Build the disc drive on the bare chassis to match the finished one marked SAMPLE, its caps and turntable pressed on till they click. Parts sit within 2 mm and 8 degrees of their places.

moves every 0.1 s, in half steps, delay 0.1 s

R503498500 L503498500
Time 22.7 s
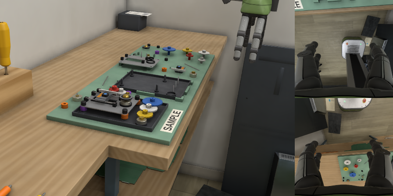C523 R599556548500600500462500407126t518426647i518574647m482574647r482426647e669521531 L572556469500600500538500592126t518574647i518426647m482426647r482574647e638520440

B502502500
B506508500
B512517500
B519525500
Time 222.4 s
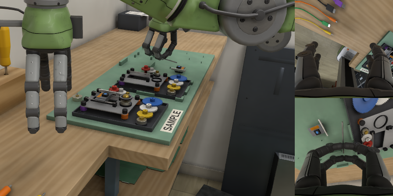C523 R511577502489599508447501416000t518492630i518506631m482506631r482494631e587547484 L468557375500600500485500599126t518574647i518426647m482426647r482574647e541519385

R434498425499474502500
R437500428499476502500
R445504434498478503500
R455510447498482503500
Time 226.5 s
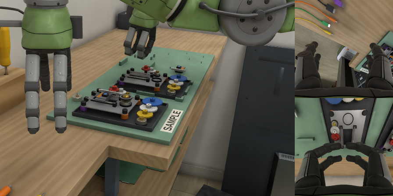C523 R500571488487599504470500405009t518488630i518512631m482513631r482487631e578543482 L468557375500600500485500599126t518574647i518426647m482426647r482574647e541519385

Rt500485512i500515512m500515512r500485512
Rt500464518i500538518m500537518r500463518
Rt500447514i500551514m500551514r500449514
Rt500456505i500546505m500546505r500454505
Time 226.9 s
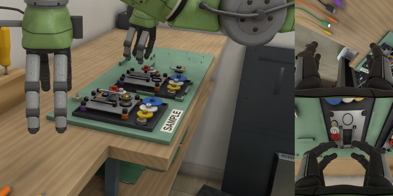C523 R500571488487599504470500405075t518454649i518545649m482545649r482455649e578543482 L468557375500600500485500599126t518574647i518426647m482426647r482574647e541519385

Rt500472498i500529498m500529498r500471498
Rm500513497r500487497
hold
hold
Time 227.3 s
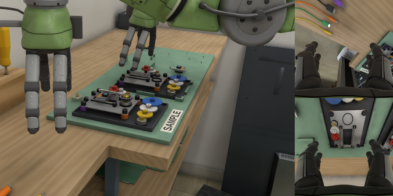C523 R500571488487599504470500405126t518426647i518573647m482573647r482427647e578543482 L468557375500600500485500599126t518574647i518426647m482426647r482574647e541519385

R513498513500514503500t500510500i500495500m500495500r500505500
R524496524502528504500t500513500i500489500m500489500r500511500
R529498528502532504500i500489500m500488500r500511500e526504503
R530500529502534504500t500507499i500490499m500489499r500510499e527504501
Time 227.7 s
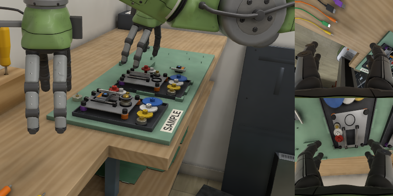C523 R504570492485599507455500411110t518438647i518564647m482564647r482436647e581544482 L468557375500600500485500599126t518574647i518426647m482426647r482574647e541519385

R532500530502536504500t500505500i500490500m500489500r500510500e524506501
R530502529502536504500t500505500i500489500m500489500r500511500e523508500
R529500531503536502500t500505500i500488500m500488500r500512500e520506501
R530500529503536502500t500506500i500489500m500489500r500511500e521502499
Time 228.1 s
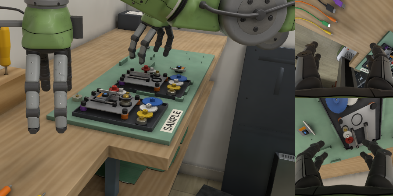C523 R510571498485598513432499427091t518445647i518551647m482551647r482449647e587546483 L468557375500600500485500599126t518574647i518426647m482426647r482574647e541519385

R530500529505536504500t500507500i500489500m500488500r500511500
R530502529505536504500t500508500i500488500m500488500r500512500
R526500528504534501500t500508500i500488500m500488500r500512500
R520500529504534501500t500509500i500488500m500488500r500512500
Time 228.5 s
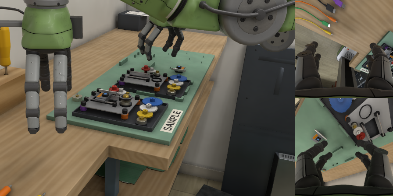C523 R516571504487597520415500448068t518454647i518538647m482537647r482462647e592546483 L468557375500600500485500599126t518574647i518426647m482426647r482574647e541518385

R518500529504536501500t500509500i500488500m500488500r500512500
R520502529504536501500t500510500i500489500m500495500r500511500
R526502528506536502500t500512500i500494500m500494500r500506500
R527502527506536502500t500512500i500496500r500504500
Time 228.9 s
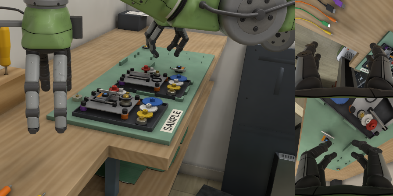C523 R521571511492596526404500473044t518466647i518525647m482527647r482475647e593547483 L468557375500600500485500599126t518574647i518426647m482426647r482574647e541518385

R531504525504534501500t500501499i500497499m500496499r500503499
R537506524504534501500t500504499i500492498m500491498r500508498
R540508524504536501500t500505500i500499500m500499500r500501500
R542512521504536498500t500505499i500497499m500497499r500503499
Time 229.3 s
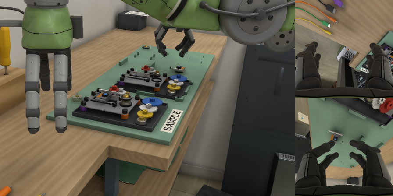C523 R528573516499595530400499500032t518473646i518520646m482520646r482480646e596547483 L468557375500600500485500599126t518574647i518426647m482426647r482574647e541518385

R536516519504534498500t500500501i500504501m500504501r500496501
R529522518506534499500t500501500i500501500m500501500r500499500
R518528512506532499500i500503501m500503501r500497501
R511528506504526498500
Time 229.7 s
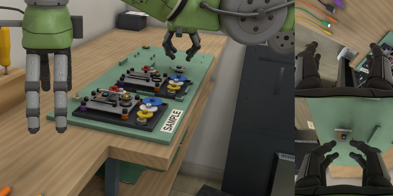C523 R535578520508594532403500525031t518475646i518522646m482523646r482478646e599549483 L468557375500600500485500599126t518574647i518426647m482426647r482574647e541518385

R506518502503514500500
R503506500500504500500
hold
R503498500
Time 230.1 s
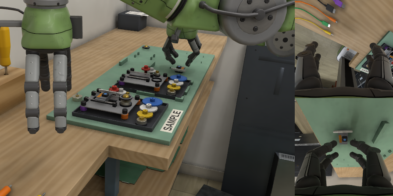C523 R535580520511594532405500532032t518476646i518523647m482524647r482477647e598549483 L468557375500600500485500599126t518574647i518426647m482426647r482574647e541518385

R503500500
R503508500
R501516498
R503518500
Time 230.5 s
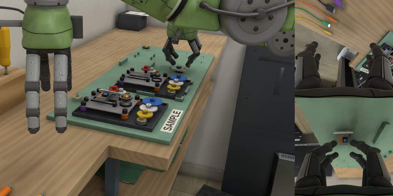C523 R536582520511594532405500531032t518476646i518523647m482524647r482476647e599550483 L468557375500600500485500599126t518574647i518426647m482426647r482574647e541518385

R503516500
R503512500
R503506500
R503502500
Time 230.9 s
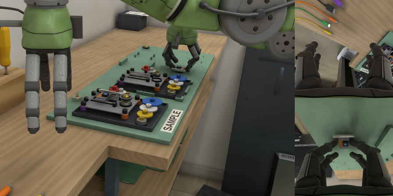C523 R536585520511594532405500531032t518476646i518523647m482524647r482476647e600551483 L468557375500600500485500599126t518574647i518426647m482426647r482574647e541518385

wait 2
Rt500502500i500497500m500497500r500503500
Rt500504500i500495500m500495500r500505500
Rt500504500m500495500r500505500
Rt500504500i500494500m500495500r500505500
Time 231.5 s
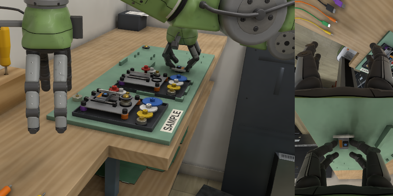C523 R536585520511594532405500531029t518478646i518523647m482521647r482479647e600551483 L468557375500600500485500599126t518574647i518426647m482426647r482574647e541518385

Rt500501500i500497499m500498499r500502499
Rt500504499i500492498m500493498r500507498
Rt500504499i500491498m500493498r500507498
Ri500493498m500495499r500505499
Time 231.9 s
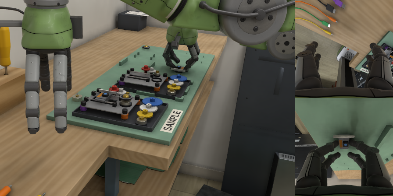C523 R536585520511594532405500531023t518481646i518520646m482515646r482485646e600551483 L468557375500600500485500599126t518574647i518426647m482426647r482574647e541518385

R502498501i500495499
R502488501500494500500
R500478500500486500500
R498474499500476500500
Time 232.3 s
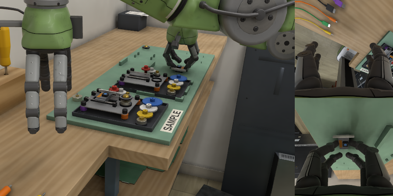C523 R535583520510594533404500528022t518481646i518519647m482512645r482488645e600551482 L468557375500600500485500599126t518574647i518426647m482426647r482574647e541518385

R497476498500466500500
R494478495500462500500e511494499
R491480495500462500500e508494499
R485480493500464500500e503498500
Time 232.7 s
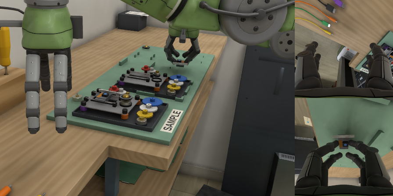C523 R534578519501594534400500503022t518481646i518519647m482512645r482488645e602550482 L468557375500600500485500599126t518574647i518426647m482426647r482574647e541518385

R479482491500464500500e496500502
R471484492500464500500e489498504
R462486493499464502500e482498504
R461486492500462503500e481498505
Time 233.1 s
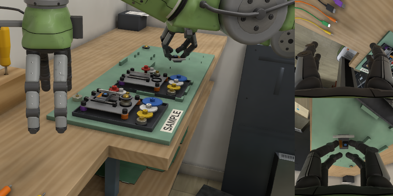C523 R528575517492594533403500475022t518481646i518519647m482512645r482488645e600549482 L468557375500600500485500599126t518574647i518426647m482426647r482574647e541518385

R463488489502462501500e483500505
R467488487500464500500e485498503
R470490486499464502500e486498504
R472492483499462502500e490500503
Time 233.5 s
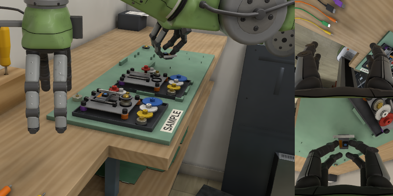C523 R519572515483594529414500449022t518481646i518519647m482512645r482488645e596549483 L468557375500600500485500599126t518574647i518426647m482426647r482574647e541518385

R475494483500462500500e490500503
R477494484500464500500e492498504
R480494484500464500500e495498503
R482496484500462503500e496500502
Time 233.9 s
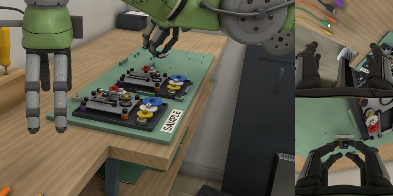C523 R513571511476594523432500427022t518481646i518519647m482512645r482488645e594549483 L468557375500600500485500599126t518574647i518426647m482426647r482574647e541518385

R485496483499462502500e498500503
R488496483500464500500e498500503
R489496481500464500500e498498503
R491498480499462502500e499500502
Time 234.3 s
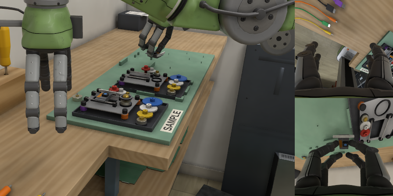C523 R509570507470594516455500411022t518481646i518519647m482512645r482488645e594549484 L468557375500600500485500599126t518574647i518426647m482426647r482574647e541518385

R493498479499462502500e500500503
R496500479500464500500e500500503
R498498480500464500500e499498502
R501498480500464500500
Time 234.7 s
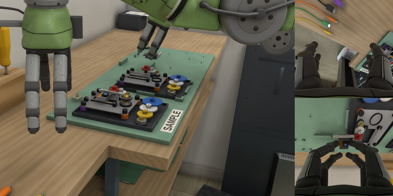C523 R507570502466594506482500402022t518481646i518519647m482512645r482488645e594549484 L468557375500600500485500599126t518574647i518426647m482426647r482574647e541518385

R502498478499464502500
R505500478499462502500
R506500477500462500500
R507498478500464500500
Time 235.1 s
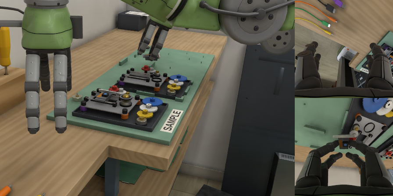C523 R507570497466594496511500401022t518481646i518519647m482512645r482488645e594548484 L468557375500600500485500599126t518574647i518426647m482426647r482574647e541518385

R506498477500464500500
R502500478500462500500
R493498479500462500500
R489498481500464500500
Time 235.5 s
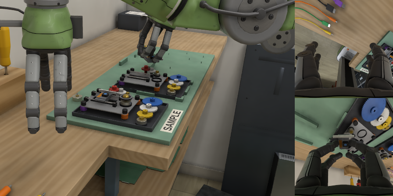C523 R507570492468594487538500408022t518481646i518519647m482512645r482488645e592547484 L468557375500600500485500599126t518574647i518426647m482426647r482574647e541518385

R488500480498464499500
R489500481500464500500
R488500483499464502500
R488502483499462502500
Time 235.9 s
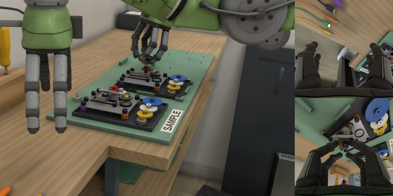C523 R504571487473594479562500422022t518481646i518519647m482512645r482488645e587546485 L468557375500600500485500599126t518574647i518426647m482426647r482574647e541518385

R491502483500462500500
R491504483500464500500
R490506484500464500500
R491510485500464500500
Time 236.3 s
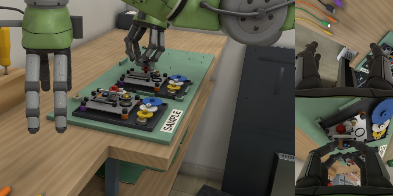C523 R501572483480594472582500443022t518481646i518519647m482512645r482488645e582543486 L468557375500600500485500599126t518574647i518426647m482426647r482574647e541518385

R494514488499464502500
R499516492499468502500
R501518496500472500500
R501510498500484500500
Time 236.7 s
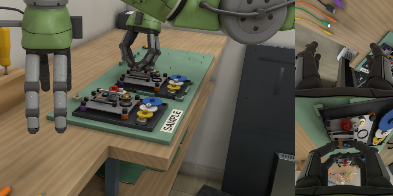C523 R500575480488594467594500466022t518481646i518519647m482512645r482488645e578542487 L468557375500600500485500599126t518574647i518426647m482426647r482574647e541518385

R503502500
hold
R504500501502500501500
hold
